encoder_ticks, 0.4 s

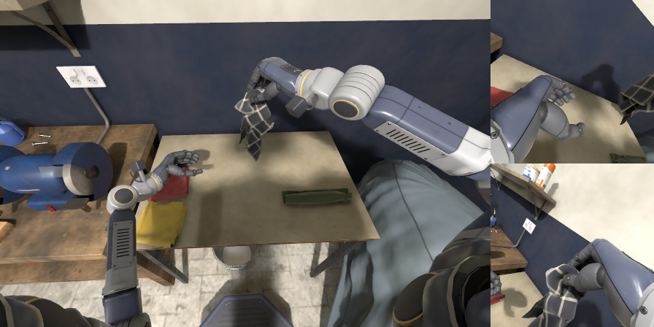R joints 52 88 -76 107 66 -30 32, 555 -47 1242, 43 48 -76, 63 45 64, 1, tips 16 37 126, 22 53 126, 4 53 126, -13 49 122, -28 49 109. L joints 48 9 -35 96 65 -55 17, 538 135 1002, 25 -90 -34, -96 -27 0, 50, tips 15 -14 124, 21 -79 125, 4 -80 125, -12 -80 122, -27 -81 109. Torso joints 647. Base. Head -3 50. Camera 110 -5 1504, 64 -3 -77, -5 -100 0
2636,3051,1189,3262,2802,1702,2413,1,16,37,126,22,53,126,4,53,126,-13,49,122,-28,49,109,2592,2150,1648,3145,2785,1418,2242,50,15,-14,124,21,-79,125,4,-80,125,-12,-80,122,-27,-81,109,647,0,0,2048,2013,2616

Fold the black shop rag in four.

2636,3052,1189,3263,2802,1702,2413,0,17,65,114,20,38,120,4,45,122,-12,48,121,-28,49,109,2592,2150,1648,3145,2785,1418,2242,50,15,-14,124,21,-79,125,4,-79,125,-12,-80,122,-27,-82,109,647,0,0,2048,2012,2616
